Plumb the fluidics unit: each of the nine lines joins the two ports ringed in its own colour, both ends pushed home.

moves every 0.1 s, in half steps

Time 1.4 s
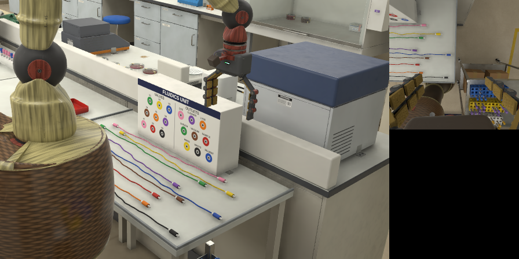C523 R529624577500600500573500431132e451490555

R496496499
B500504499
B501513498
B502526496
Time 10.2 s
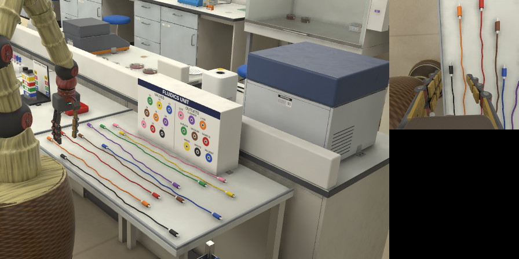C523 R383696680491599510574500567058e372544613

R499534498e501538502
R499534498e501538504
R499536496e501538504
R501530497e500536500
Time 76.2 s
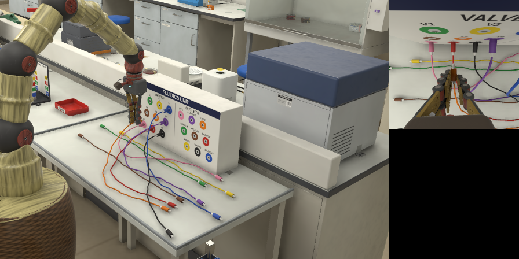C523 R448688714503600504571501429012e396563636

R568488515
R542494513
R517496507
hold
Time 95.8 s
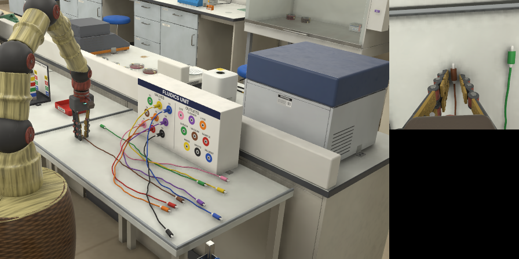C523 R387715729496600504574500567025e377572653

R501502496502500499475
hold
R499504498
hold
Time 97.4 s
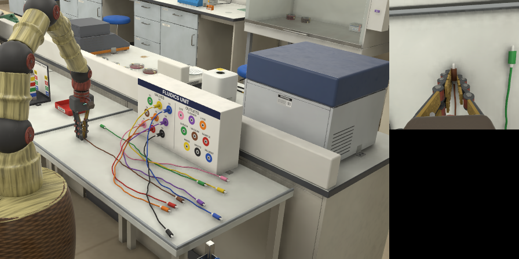C523 R387715729496600504574500567012e377573653

R503488497
R509474495502502499500
R527448491502510499500
R544432487500520500500
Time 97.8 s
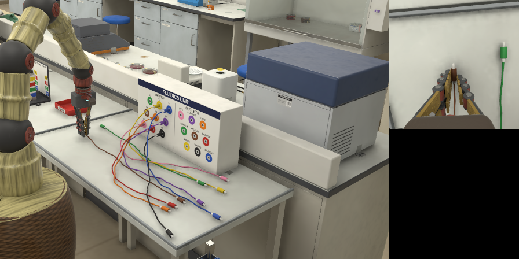C523 R390709729497600505577499563012e378570650

R557434487500538500500
R560450490498554501500
R563464492498562501500
R565470493500562500500
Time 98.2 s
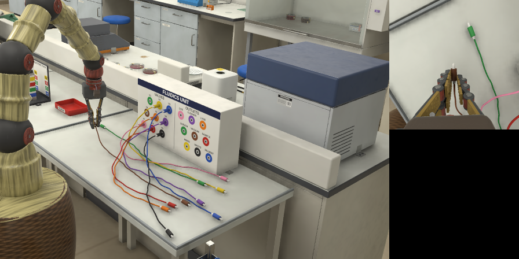C523 R403700727498600505595501531012e381566645

R566472490499562498500
R566474490499564498500
R567474492499564498500
R567474492500564500500
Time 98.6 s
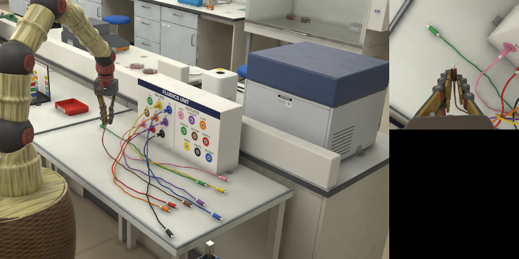C523 R416695726500600505599500486012e386565643

R567474492500562500500
R568476490502562499500
R567476492499562498500
R568476496499562498500
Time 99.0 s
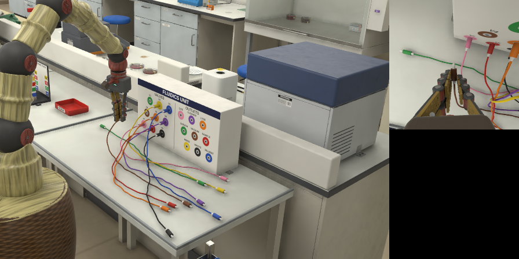C523 R430691725503600504583500445012e390565642

R575476502500552500500
R578478506502538499500
R562484509500520500500
R540488512
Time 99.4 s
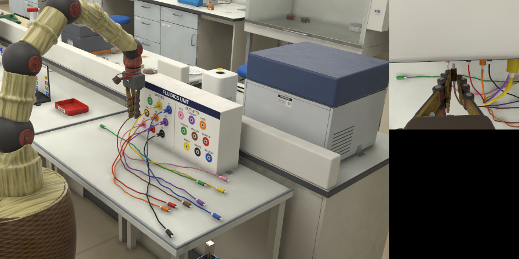C523 R444688727503600504568501427012e397567644

R515494508
hold
R499496496
hold
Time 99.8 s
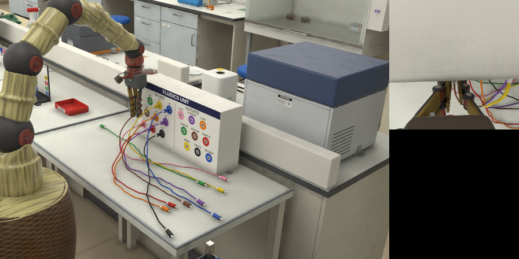C523 R445687728504600504568500427012e398568645

hold
hold
hold
hold
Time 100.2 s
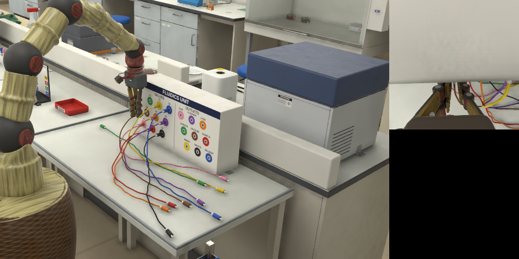C523 R445687728503600504568500427012e398568645

R502496499
R505496503
R508496504
R508496504
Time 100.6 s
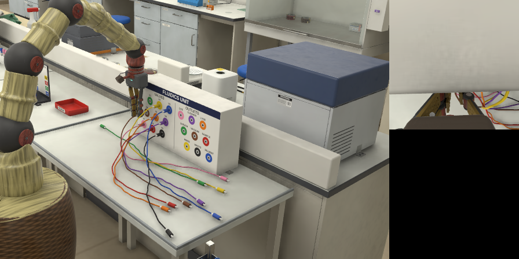C523 R446687729503600504568500427012e398569646

R508496504
R505496503
R505496503
R508496504
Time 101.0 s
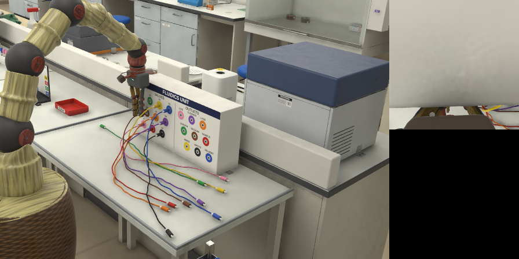C523 R447687730503600504568500427012e399569647

R508496504
R508496504
R508496506
R511496507
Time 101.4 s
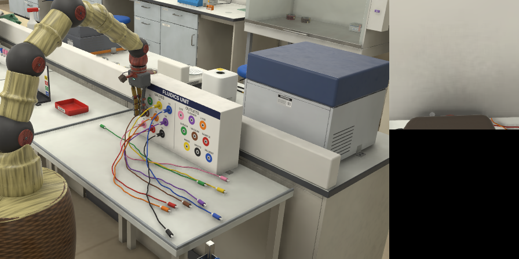C523 R449687732503600503568500427012e400571648

R511494507
R511494507
R512494511503500497500
R514494510
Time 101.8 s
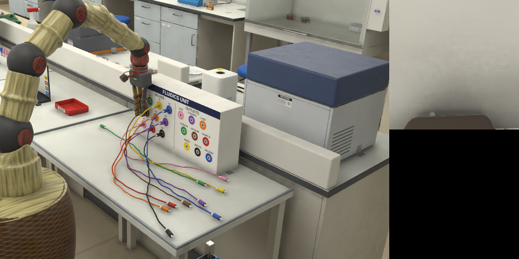C523 R450687733503600503568500427012e401572649

R508496506
R502496499502500499500
R499496498
R499496496
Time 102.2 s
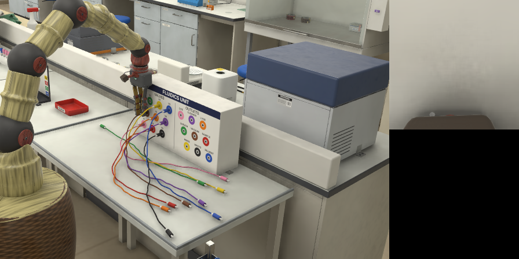C523 R450687733503600503569500427012e401572649

hold
R499496496
hold
hold
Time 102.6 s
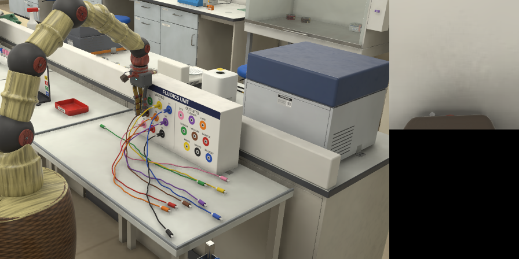C523 R450687733503600503569500427012e401571649

hold
hold
R496496495
hold
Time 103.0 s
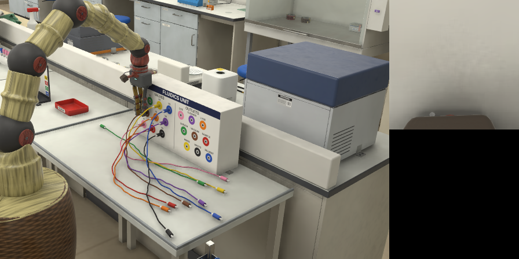C523 R450687733503600504569500427012e400571648

hold
hold
R499496496500500500500
hold
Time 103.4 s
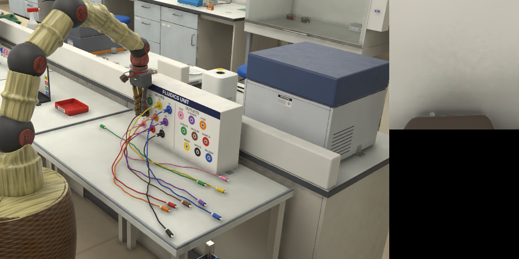C523 R450687733504600504569500427012e400571648

hold
hold
R499496496500500500513
hold
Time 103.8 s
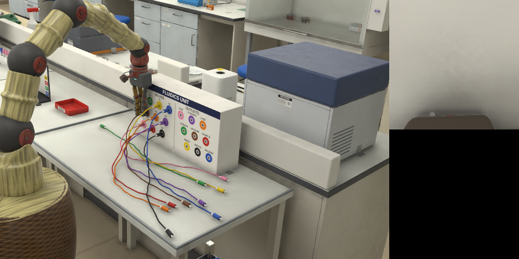C523 R450687733504600504569500427012e400571648

hold
hold
hold
hold
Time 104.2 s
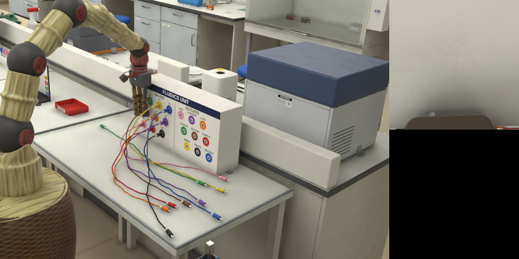C523 R450687732504600504569500427025e400571648

R499492498
R498480494
R494458494500496500500
R487428494500490500500
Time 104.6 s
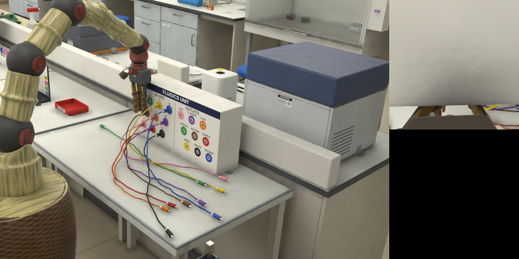C523 R449682732503600503570500428025e399569647

R475414502500478500500
R454426515500458500500
R438464529498442501500
R432502537498434501500
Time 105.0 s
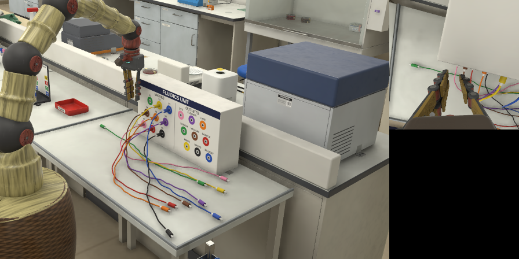C523 R439671736502600504589500454025e394565644

R433530539499434503500
R436544536501436502500
R436548536503436501500
R436548536503434501500
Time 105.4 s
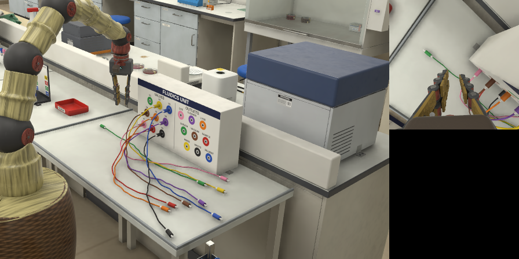C523 R426680744500600504600500498025e391569650

R438546535500434500500
R438548535500436500500
R440550535503436501533
R444554534503436501500
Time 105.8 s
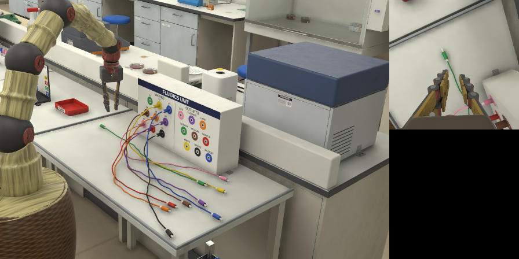C523 R413691752497600504590501543025e388574658

R447562530503440501500
R453574524500454500500
R464574518502470499500
R480556509503486501500
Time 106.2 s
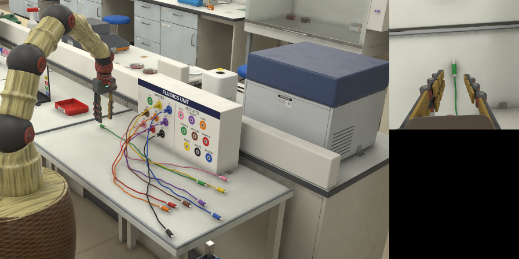C523 R405706758497600503573501568050e386582667

R492530503
R501510497
R501500496
hold
